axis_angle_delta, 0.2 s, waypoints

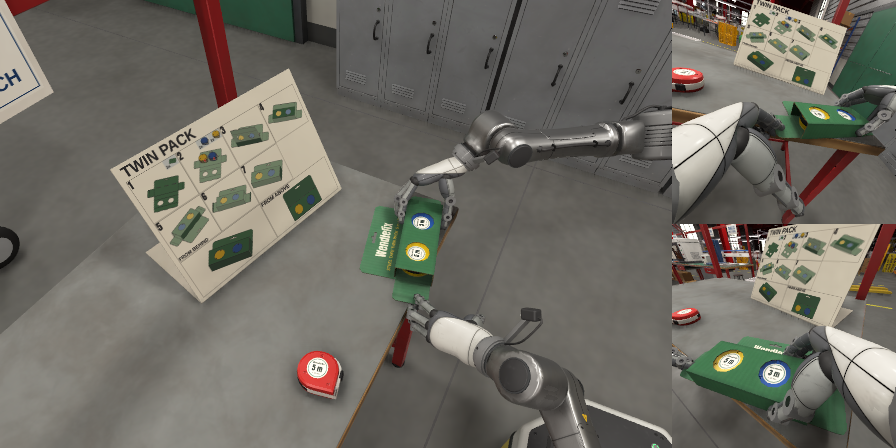R 675 -190 870, -11 56 -82, 98 19 0, 72, tips 12 8 134, 25 96 136, 6 95 135, -11 95 131. L 567 -9 847, 13 -76 -64, -98 -17 1, 104, tips 9 10 133, 25 -112 135, 5 -112 135, -12 -113 131. Base. Camera 583 493 1618, 26 -60 -75, -92 -40 0

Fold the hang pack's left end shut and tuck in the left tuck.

right position: 0.0 0.1 -0.1; rotation: 0.73 0.05 0.69 0.1; gripper: 5.7; thumb: 0.0 3.4 -0.5; index: -0.1 -2.0 -0.1; middle: 0.0 -1.3 -0.1; ring: 0.0 -0.5 0.0
left position: 0.0 -0.3 0.2; rotation: 0.96 0.24 -0.12 8.7; thumb: 0.0 0.0 0.0; index: 0.0 0.0 0.0; middle: 0.1 0.0 0.0; ring: 0.0 0.0 0.0
base: 0.0 0.0 0.0
